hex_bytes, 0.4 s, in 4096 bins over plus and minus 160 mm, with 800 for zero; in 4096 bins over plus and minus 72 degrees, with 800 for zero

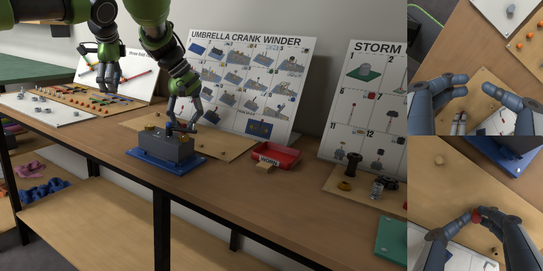R -44 269 755, 0 100 0, -100 0 -5, 11, tips 0 -15 146, 12 12 147, -12 14 147. L -252 192 787, 0 100 1, 1 -1 100, 20, tips 0 19 130, 12 -18 130, -12 -18 130. Base. Camera 302, 2 37 93, 100 -5 0

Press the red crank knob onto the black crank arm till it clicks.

800800800800800800FFF8008407CE8007D77D88007DE7DB800800800800800800D79800800800800800800800800800800800800
